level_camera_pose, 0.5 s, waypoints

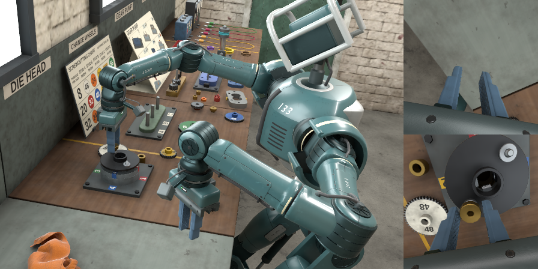R -199 668 1156, 1 100 -1, -15 0 -99, 32. L 30 608 734, -1 100 -1, -62 1 79, 25. Base. Camera 760, 4 47 88, 100 -9 0
R450667539501600499485500401032 L508652433499600499438501579025 B500500500

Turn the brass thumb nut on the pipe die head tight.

R450667539500600499582499443032
